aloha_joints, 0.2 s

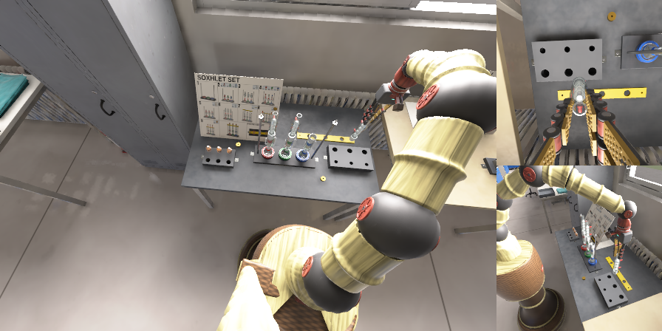R joints 13 33 22 64 0 60 -24, 731 -161 1030, 0 0 -100, -19 98 0, 19. Torso joints 268. Base. Camera 39 207 1737, 40 12 -91, 29 -96 0
[0.226, 0.584, 0.377, 1.124, -0.003, 1.047, -0.418, 0.14, 0.268, 0.000, 0.000, 0.000]

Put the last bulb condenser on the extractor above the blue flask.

[0.164, 0.541, 0.369, 1.146, 0.002, 1.080, -0.357, 0.11, 0.268, 0.000, 0.000, 0.000]
